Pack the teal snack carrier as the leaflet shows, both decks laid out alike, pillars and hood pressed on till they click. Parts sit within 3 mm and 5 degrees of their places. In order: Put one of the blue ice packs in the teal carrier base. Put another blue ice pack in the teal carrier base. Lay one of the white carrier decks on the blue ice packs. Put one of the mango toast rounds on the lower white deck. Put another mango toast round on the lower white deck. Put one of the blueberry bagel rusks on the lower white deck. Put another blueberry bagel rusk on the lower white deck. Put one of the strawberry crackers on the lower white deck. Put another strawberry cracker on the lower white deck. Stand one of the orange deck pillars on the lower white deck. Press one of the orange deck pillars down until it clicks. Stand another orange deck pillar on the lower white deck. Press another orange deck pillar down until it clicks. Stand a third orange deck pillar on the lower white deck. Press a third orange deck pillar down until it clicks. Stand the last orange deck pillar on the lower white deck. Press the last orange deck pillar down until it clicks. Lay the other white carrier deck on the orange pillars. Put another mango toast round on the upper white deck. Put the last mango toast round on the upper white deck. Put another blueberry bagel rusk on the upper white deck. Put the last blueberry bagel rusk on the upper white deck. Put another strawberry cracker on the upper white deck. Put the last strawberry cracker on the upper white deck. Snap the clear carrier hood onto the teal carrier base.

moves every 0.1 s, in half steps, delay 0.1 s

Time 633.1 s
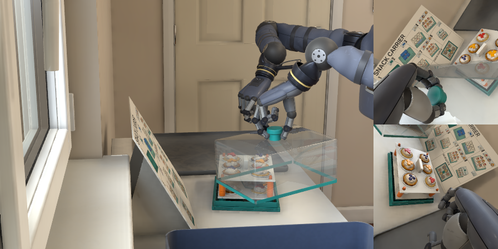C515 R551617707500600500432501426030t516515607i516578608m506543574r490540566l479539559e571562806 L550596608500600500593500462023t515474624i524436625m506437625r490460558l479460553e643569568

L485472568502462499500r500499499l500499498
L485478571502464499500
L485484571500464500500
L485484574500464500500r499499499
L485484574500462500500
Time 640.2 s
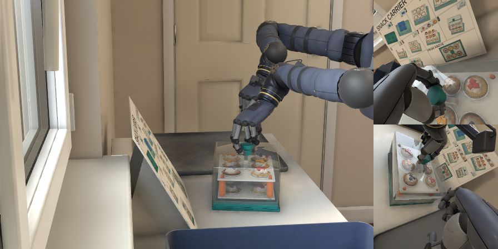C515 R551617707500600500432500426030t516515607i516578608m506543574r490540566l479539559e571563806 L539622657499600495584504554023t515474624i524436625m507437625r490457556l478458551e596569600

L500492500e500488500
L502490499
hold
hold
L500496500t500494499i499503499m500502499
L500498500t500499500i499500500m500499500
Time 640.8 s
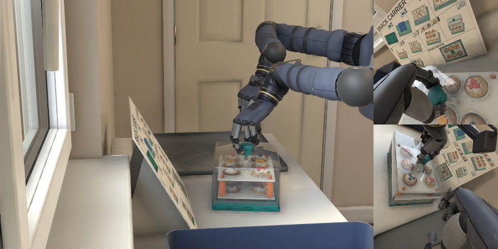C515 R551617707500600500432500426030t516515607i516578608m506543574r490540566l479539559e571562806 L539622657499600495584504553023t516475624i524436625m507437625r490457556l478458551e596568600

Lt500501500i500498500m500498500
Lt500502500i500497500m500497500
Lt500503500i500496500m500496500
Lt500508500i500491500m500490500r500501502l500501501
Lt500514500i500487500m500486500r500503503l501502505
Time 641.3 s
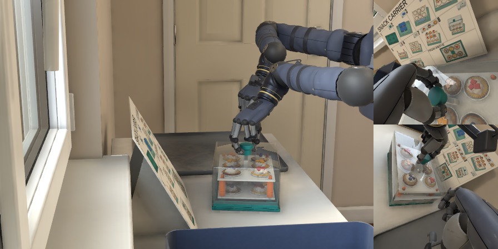C515 R551617707500600500432500426030t516515607i516578608m506543574r490540566l479539559e571562806 L538622657498600495584504554032t516479624i524432625m507432626r490457556l478458551e596568600

Lt500510500r500502506l500501503
Lt500503500r500501504l501502505
Ll500500503
Lr500500502
L503496500r500500502l500500502
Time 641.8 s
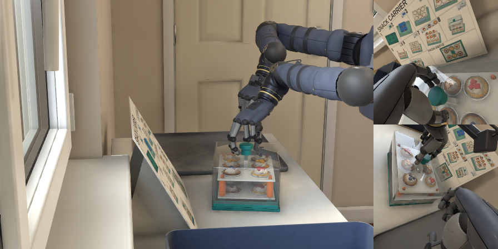C515 R551617707500600500432500426030t516515607i516578608m506543574r490540566l479539559e571562806 L539622657499600495584504554053t516488624i524420625m507419626r490460562l478460557e596568600

L503474500r500500502
L507448499r500500502
L530432498r500500502l501500501
L550428497r500500502e515462484
L550440497e517460483
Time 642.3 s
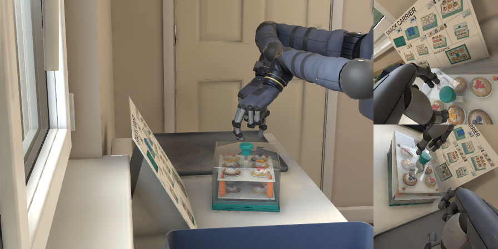C515 R551617707500600500432500426030t516515607i516578608m506543574r490540566l479539559e571562806 L543610656498600495584504554053t516487624i524420625m507419626r490460565l478460559e597563599

L539458496l500501501e515462487
L521480497e509476495
hold
hold
hold
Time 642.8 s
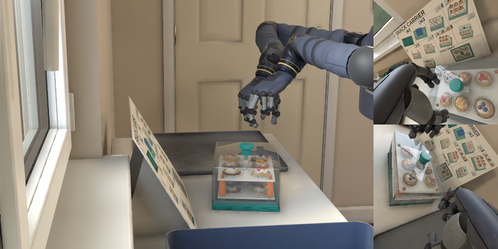C515 R551617707500600500432500426030t516515607i516578608m506543574r490540566l479539559e571562806 L550603656499600495584504554053t516487624i524420625m507419626r490460566l478461560e600556596

hold
hold
hold
hold
hold
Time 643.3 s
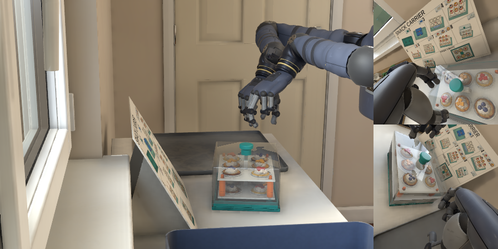C515 R551617707500600500432500426030t516515607i516578608m506543574r490540566l479539559e571562806 L550603656499600495584504554053t516487624i524420625m507419626r490460566l478461560e600556596

hold
hold
hold
hold
hold
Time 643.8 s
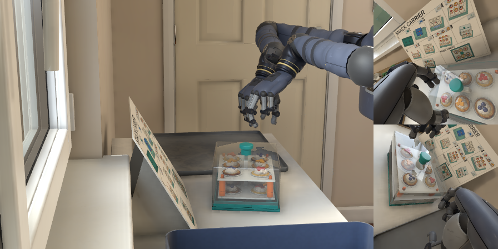C515 R551617707500600500432500426030t516515607i516578608m506543574r490540566l479539559e571562806 L550603656499600495584504554053t516487624i524420625m507419626r490460566l478461560e600556596

done
